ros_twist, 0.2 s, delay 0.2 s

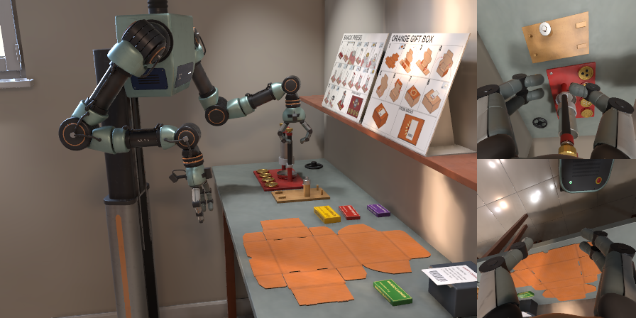R 216 -249 128, 14 0 -99, 0 100 0, 74, tips 0 -46 145, 12 45 147, -12 45 147. L 482 324 202, 6 -3 -100, -100 -2 -6, 34, tips 0 26 129, 12 -25 131, -12 -25 131. Base. Camera 513 -1608 645, -13 96 -25, 99 13 -4

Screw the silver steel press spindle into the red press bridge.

right_twist: {linear: {x: 0.000, y: 0.000, z: 0.000}, angular: {x: 0.00, y: 0.00, z: 0.00}}
right_gripper: {position: 0.074}
right_thumb: {thumb_x: 0.000, thumb_y: 0.000, thumb_z: 0.000}
right_index: {index_x: 0.000, index_y: 0.000, index_z: 0.000}
right_middle: {middle_x: 0.000, middle_y: 0.000, middle_z: 0.000}
left_twist: {linear: {x: 0.069, y: -0.150, z: -0.150}, angular: {x: 0.04, y: 0.13, z: 0.40}}
left_gripper: {position: 0.034}
left_thumb: {thumb_x: 0.000, thumb_y: 0.000, thumb_z: 0.000}
left_index: {index_x: 0.000, index_y: 0.000, index_z: 0.000}
left_middle: {middle_x: 0.000, middle_y: 0.000, middle_z: 0.000}
cmd_vel: {linear: {x: 0.000, y: 0.000}, angular: {z: 0.00}}
